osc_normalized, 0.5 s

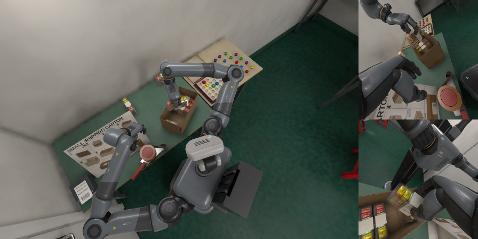R 364 -305 1075, -1 0 -100, -71 70 0, 32, tips 17 23 123, 26 71 125, 6 71 125, -14 42 56. L 431 -8 1079, -1 9 -100, -5 99 9, 43, tips 17 -17 123, 26 -77 125, 6 -77 124, -13 -40 67. Base. Camera 79 119 1968, 21 -33 -92, -87 -49 -2

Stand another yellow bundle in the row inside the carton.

[-0.032, -0.005, -0.249, 0.029, 0.031, 0.014, 0.64, 0.000, 0.000, 0.000, 0.000, 0.000, 0.000, 0.000, 0.000, 0.000, 0.000, 0.000, 0.000, 0.000, 0.000, 0.000, 0.000, 0.000, 0.000, 0.09, 0.000, 0.000, 0.000, 0.000, 0.000, 0.000, 0.000, 0.000, 0.000, 0.000, 0.000, 0.000, 0.000, 0.000, 0.000]
